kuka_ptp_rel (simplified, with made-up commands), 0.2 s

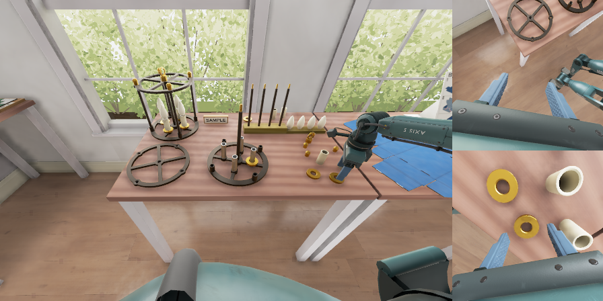R joints 101 73 -124 78 -82 68 -46, 438 -529 47, 0 -1 -100, 75 -66 1, 68. L joints 129 75 -104 82 -64 97 -43, 453 433 354, 24 -35 -90, -82 -57 0, 68. Torso joints 379. Base. Camera 112 -17 515, 74 -16 -66, -21 -98 0

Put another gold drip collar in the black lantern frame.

R: PTP_REL {A1 -0.06, A2 -0.07, A3 0.01, A4 -0.14, A5 0.17, A6 0.04, A7 -0.25}
L: PTP_REL {A1 -0.05, A2 -0.06, A3 -0.02, A4 -0.09, A5 0.01, A6 -0.02, A7 -0.04}
